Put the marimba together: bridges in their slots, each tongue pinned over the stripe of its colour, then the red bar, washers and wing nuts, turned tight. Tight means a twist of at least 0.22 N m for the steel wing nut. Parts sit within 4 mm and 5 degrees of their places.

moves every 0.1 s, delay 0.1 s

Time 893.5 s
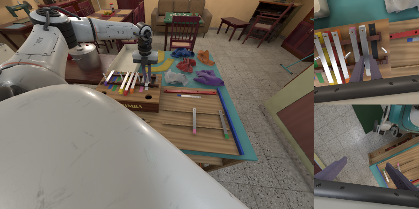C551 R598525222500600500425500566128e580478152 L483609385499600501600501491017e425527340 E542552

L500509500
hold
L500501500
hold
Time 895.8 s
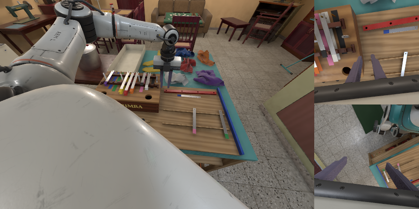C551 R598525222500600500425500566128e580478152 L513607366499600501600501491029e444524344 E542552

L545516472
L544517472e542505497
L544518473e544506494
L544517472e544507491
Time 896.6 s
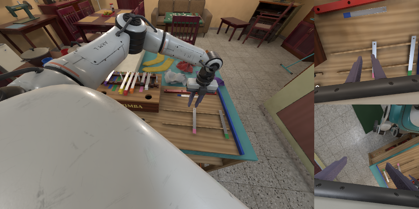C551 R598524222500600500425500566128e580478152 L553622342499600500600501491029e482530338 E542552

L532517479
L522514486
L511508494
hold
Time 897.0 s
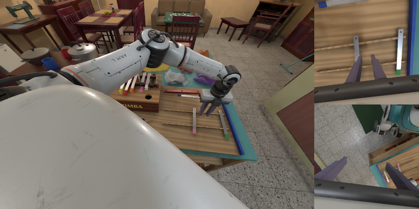C551 R598524222500600500425500566128e580478152 L567629332499600500600501491029e496537330 E542552

hold
hold
hold
hold
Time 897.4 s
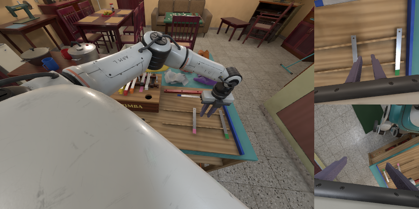C551 R598524222500600500425500566128e580478152 L568630332500600500600500491029e497537330 E542552

L490502497500503500500
L479506494500506500500
L472513493500507500500
L472519493499507500500
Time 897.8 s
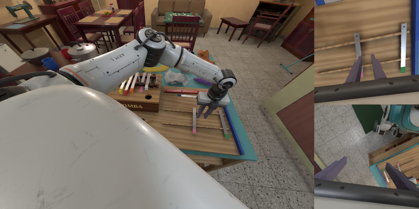C551 R598524222500600500425500566128e580478152 L562631330500600501599500485029e493537333 E542552

L482522495499505500500
L494520498
L499513500500500501500
hold
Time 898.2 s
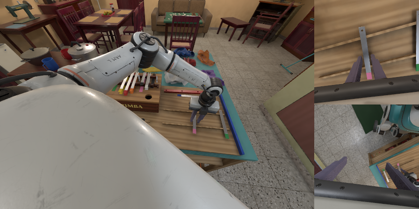C551 R598524222500600500425500566128e580478152 L555640329500600500598500479029e488540336 E542552

hold
L500499500500500500471
hold
hold
hold
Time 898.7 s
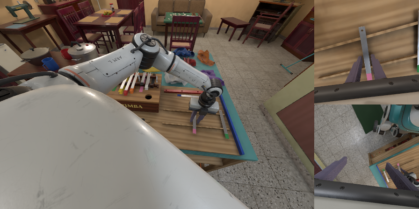C551 R598524222500600500425500566128e580478152 L556641329500600500598500479027e488540335 E542552

hold
hold
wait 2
L500489500
L497477503
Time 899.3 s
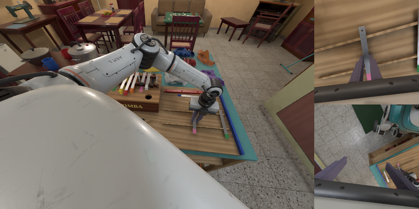C551 R598524222500600500425500566128e580478152 L555640329500600500598500479017e488540335 E542552

L487469512500499500500
L476467521
L468469527500498500500
L465473530
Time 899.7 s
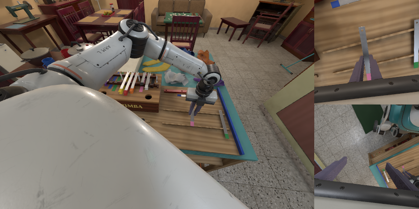C551 R598524222500600500425500566128e580478152 L548626335500600500598500480017e480533339 E542552

L464474531500498501500e462484509
L465474531499498501500e464484506
L464475531499498501500
L464475531500498501500
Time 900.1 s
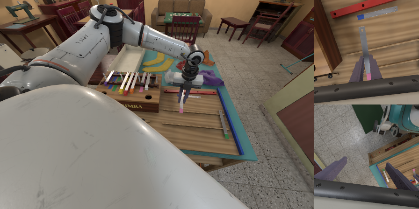C551 R598525222500600500425500566128e580478152 L532615349500600500599500483017e463526343 E542552

L465474532500498500500
L465474532500498500500
L464475532500498501500
L464476532501497501500
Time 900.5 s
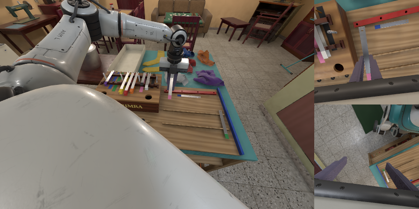C551 R598525222500600500425500566128e580478151 L516604363501600500599499486017e447522344 E542552

L463481533
L462488533500498501500e477498495
L464505532500498500500e483503497
L468520528500498500500
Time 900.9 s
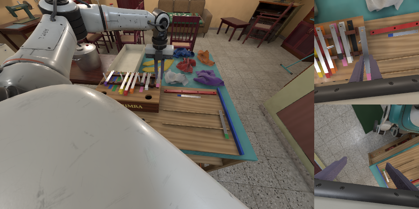C551 R598525222500600500425500566128e580478152 L500597377500600500599500490017e435521342 E542552

L478526519
L490524509501499501500
L497514503
L500504501
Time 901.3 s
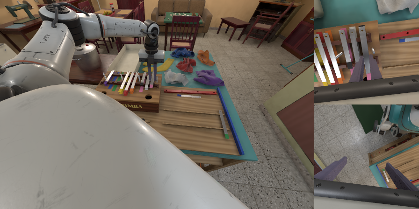C551 R598525222500600500425500566128e580478151 L492607384499600500600501492017e432525342 E542552

hold
hold
L501489499
L504479497
L518478487
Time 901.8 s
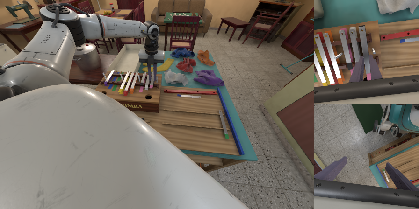C551 R598525222500600500425500566128e580478151 L492606384499600500600501492017e431525341 E542552

L532485476
L537493469
L534501465e517493502
L524516462e509498501
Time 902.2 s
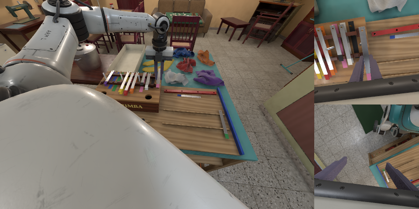C551 R598525222500600500425500566128e580478152 L503599375499600501600501492017e437522342 E542552

L514529462499501499500e505507502
L509538463e504510502
L508539464
L507538465
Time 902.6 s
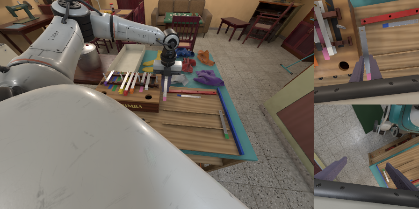C551 R598525222500600500425500566128e580478152 L511610359499600500600501491017e441523343 E542552

L507538465
L507539466
L507538469
L506532476
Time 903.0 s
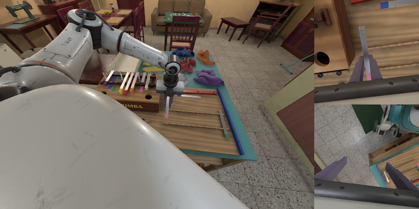C551 R598524222500600500425500566128e580478152 L515627343499600500600501491017e446529344 E542552

L503524485
L501516494
L500510499
L500506500
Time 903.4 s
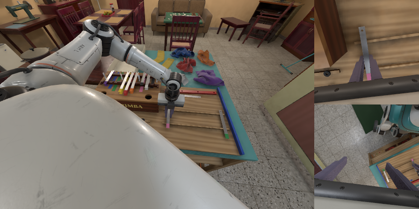C551 R598524222500600500425500566128e580478152 L516639336500600500600500491017e452535345 E542552

L500504500500500500510
L500501501500500500508
L500501501
hold
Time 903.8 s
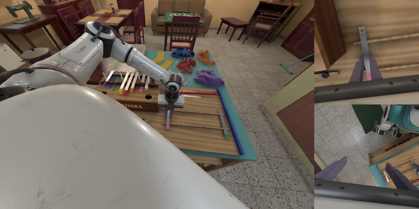C551 R598524222500600500425500566128e580478152 L516641336500600500600500491017e452536345 E542552

hold
hold
hold
hold
Re500499500 L500490500e498491500
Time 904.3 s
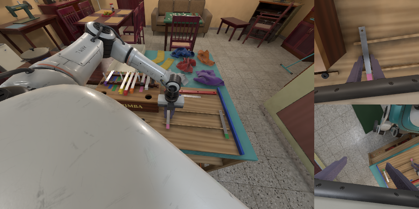C551 R598524222500600500425500566128e580478152 L516641336500600500600500491025e452536345 E542552

L499478502
L496468512
L493463521
L492460527
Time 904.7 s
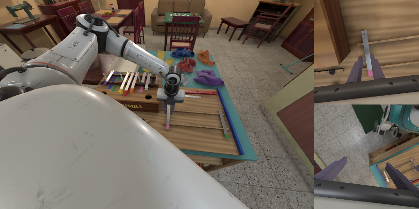C551 R598525222500600500425500566128e580478152 L515630340500600500600500491025e449531345 E542552

L491460529
L490460530
L489461530
L485464531e487488496
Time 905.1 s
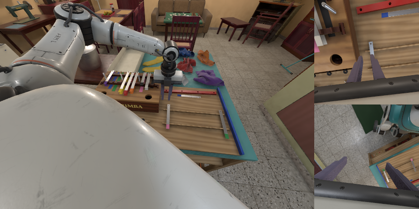C551 R598525222500600500425500566128e580478152 L511612353500600500600500491025e440525343 E542552

L480469533e483490495
L473477534e481495495
L467485534
L463493533
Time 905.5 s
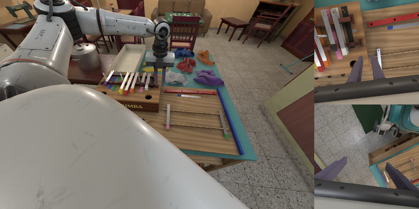C551 R598525222500600500425500566128e580478152 L501600367500600500600500491025e432522341 E542552

L461499531501499500500
L460502529
L461504527
L470506522
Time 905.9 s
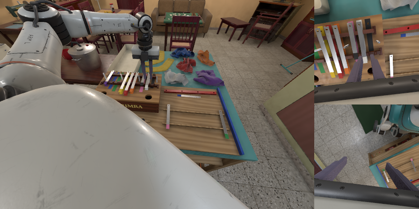C551 R598525222500600500425500566128e580478152 L483600380501600500600499492025e422524338 E542552

L480507515
L490504507
L497501502
hold
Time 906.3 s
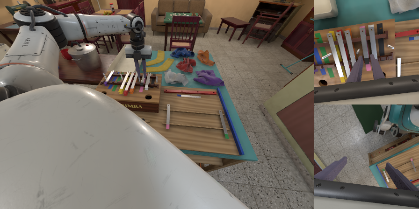C551 R598525222500600500425500566128e580478151 L475602386500600500600500492025e418526337 E542552

hold
hold
L500511500
L499521500
L498524500
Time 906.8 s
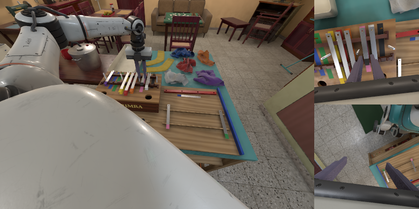C551 R598525222500600500425500566128e580478152 L475605386500600500600500492025e419527337 E542552

L499521501e504501502
L500513500e504499502
Le500500500
L500500500
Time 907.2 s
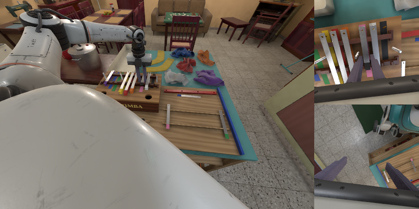C551 R598525222500600500425500566128e580478152 L475612386500600500600500492025e420528338 E542552

L500500500500501500475
hold
hold
hold
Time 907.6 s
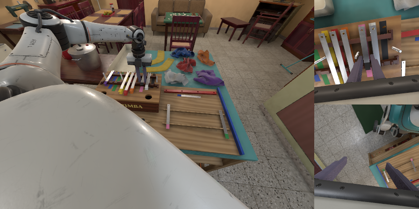C551 R598524222500600500425500566128e580478152 L475612386500600500600500491017e420528338 E542552

hold
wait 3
L500496500
L501491500
L501487500
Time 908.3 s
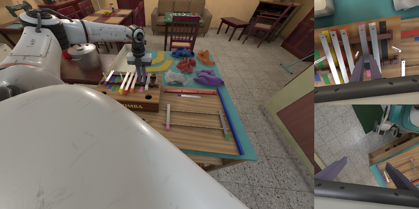C551 R598525222500600500425500566128e580478152 L475611386500600500600500491017e420528338 E542552

L502487499
L508492499
L517498498
L525501498500499501500
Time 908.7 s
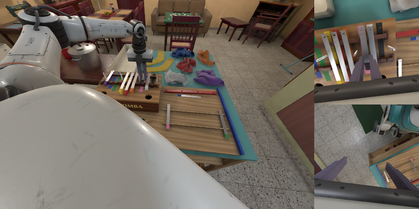C551 R598524222500600500425500566128e580478152 L478606385500600500600500491017e420526338 E542552

L529502498
L527501498
L521501498500500499500
L511501499
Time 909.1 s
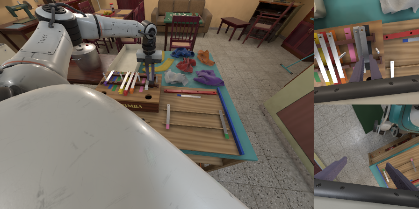C551 R598525222500600500425500566128e580478152 L490607385499600500600501492017e429525341 E542552

L503500500
hold
hold
L500501499
L500502499
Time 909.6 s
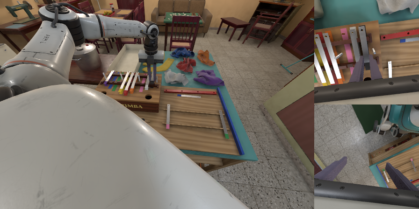C551 R598524222500600500425500566128e580478152 L491607384500600500600500492017e431525342 E542552

L500505499
L500507500
L500509500
L499509500
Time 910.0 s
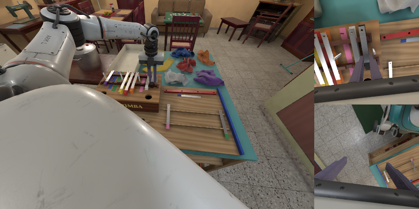C551 R598525222500600500425500566128e580478152 L491610384500600500600500492017e431526342 E542552

L499505500
L500501500
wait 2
L500500500500500500510
L500500500500500500505
hold
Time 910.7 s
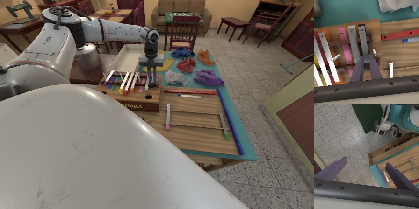C551 R598525222500600500425500566128e580478152 L491612384500600500600500492017e432527342 E542552

hold
hold
hold
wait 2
L501489499
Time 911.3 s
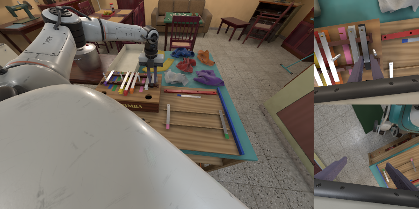C551 R598525222500600500425500566128e580478152 L491612384500600500600500492022e432527342 E542552

L505480496500500500507
L517483483
L530492469e512492502
L536498462e518491503
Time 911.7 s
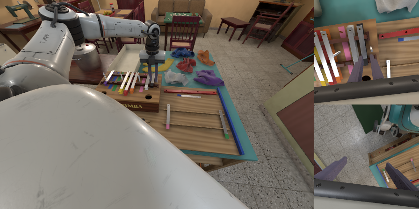C551 R598524222500600500425500566128e580478152 L495606381500600500600500492022e432525342 E542552

L535503460
L530510458
L524517457
L517525457
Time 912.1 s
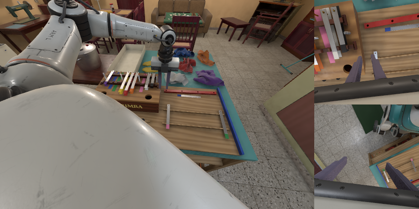C551 R598525222500600500425500566128e580478152 L510607363500600501600501492029e440523343 E542552

L512530459
L508534460
L505534463e513509502
L503529472e514506501
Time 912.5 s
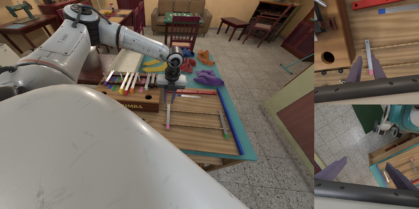C551 R598525222500600500425500566128e580478152 L516620345499600500600501492029e446526344 E542552

L502521482e509508501
L501511491e503507501
Le501501500
L500501500
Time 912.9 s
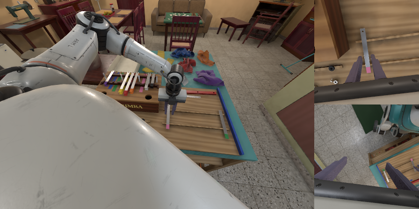C551 R598525222500600500425500566128e580478151 L517630336500600500600500492029e450530345 E542552

L500500500500501500500
hold
L500499500500501500500
L500500500500507500500
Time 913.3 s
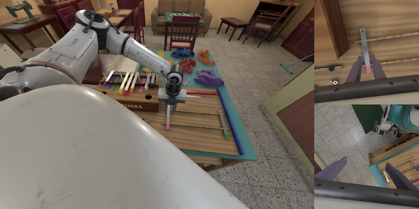C551 R598525222500600500425500566128e580478152 L517630336500600500600500491029e450529345 E542552

L501500501500514500500
L500500502500523500500
L500500501500530500500
L500500501500533500500
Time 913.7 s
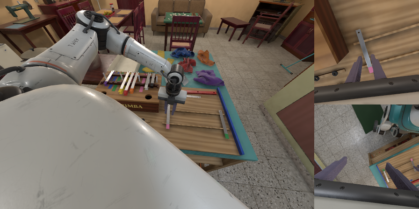C551 R598525222500600500425500566128e580478152 L517630336500600500595500470029e450529345 E542552

L500500502500534500500
L500500502500534500500e500498500
L500500501500535500500
L500500501500535500500
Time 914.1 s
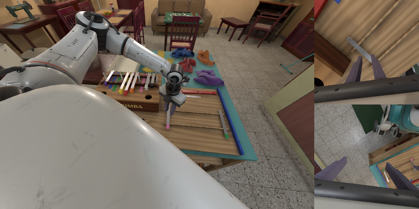C551 R598525222500600500425500566128e580478152 L517630337500600500568500427029e450529345 E542552

L500500502500534500500
L500500502500534500500
L500500501500535500500e501499500
L500500501500535501500
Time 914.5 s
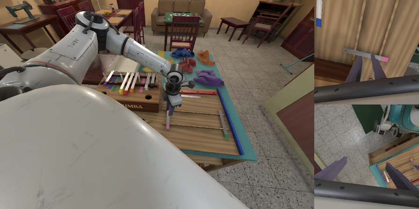C551 R598525222500600500425500566128e580478151 L517630338500600500522500402029e450530345 E542552

L500500502500534500500
L500501502500534500500
L500500501500534500500
L501500501500535500500e501498500
